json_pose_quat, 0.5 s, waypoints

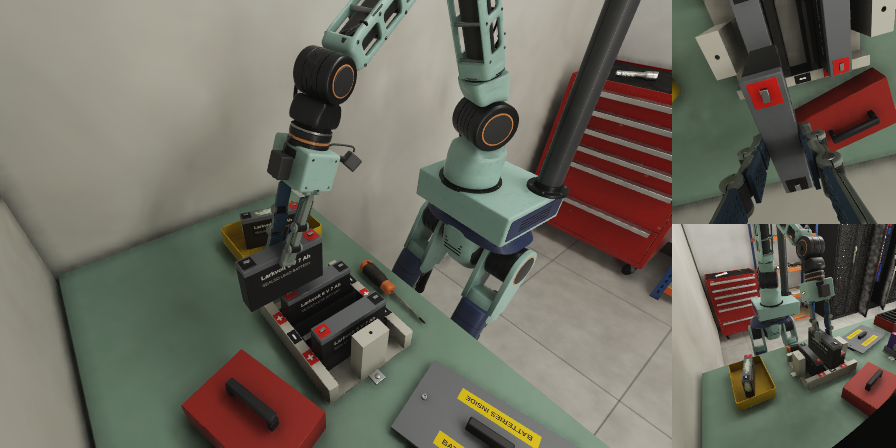R 561 38 225, 34 2 -94, -6 100 0, 33. Base. Camera 747 485 636, -44 -66 -61, -83 55 0
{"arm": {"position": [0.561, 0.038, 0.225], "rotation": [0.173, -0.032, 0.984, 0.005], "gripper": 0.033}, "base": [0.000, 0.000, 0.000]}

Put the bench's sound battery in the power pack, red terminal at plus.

{"arm": {"position": [0.487, 0.079, 0.206], "rotation": [0.171, -0.032, 0.985, 0.005], "gripper": 0.000}}
